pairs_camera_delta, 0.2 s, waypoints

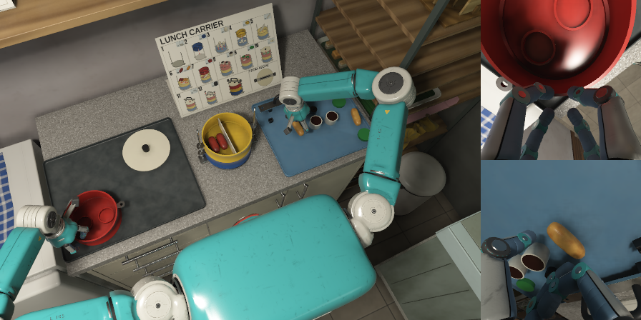R 209 -140 1283, 26 31 91, -41 -82 39, 79, tips 0 -46 123, -17 0 79, 0 46 123, 11 0 102. L -490 234 1079, 2 42 91, 92 -37 16, 27, tips 0 20 123, 20 0 123, 0 -21 123, -21 0 123. Base. Camera 1156, 0 -44 -90

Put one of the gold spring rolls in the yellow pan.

R: position x=+0 y=+2 z=+2 rotation rx=+0.0 ry=-0.1 rz=+0.1 grip=+1 thumb thumb_x=+0 thumb_y=+0 thumb_z=+0 index index_x=+0 index_y=+0 index_z=+1 middle middle_x=+0 middle_y=+0 middle_z=+0 ring ring_x=+3 ring_y=+0 ring_z=-3 | L: position x=+0 y=+0 z=+0 thumb thumb_x=+0 thumb_y=+0 thumb_z=+0 index index_x=+1 index_y=+0 index_z=+0 middle middle_x=+0 middle_y=+0 middle_z=+0 ring ring_x=+0 ring_y=+0 ring_z=+0
